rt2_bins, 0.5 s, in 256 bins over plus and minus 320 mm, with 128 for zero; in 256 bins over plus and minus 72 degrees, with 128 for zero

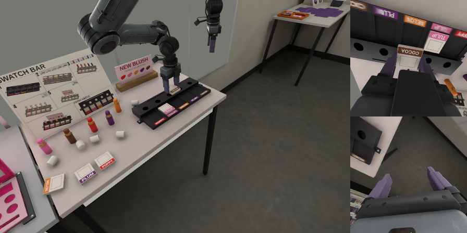R 301 -255 181, 0 0 -100, 71 -71 0, 94. L 253 106 91, 1 0 -100, -5 100 0, 59. Base. Camera -345 612 598, 56 -49 -67, -68 -73 -4

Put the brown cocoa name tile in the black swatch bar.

0 128 128 128 128 128 128 0 116 77 120 128 128 125 122 128 128 128
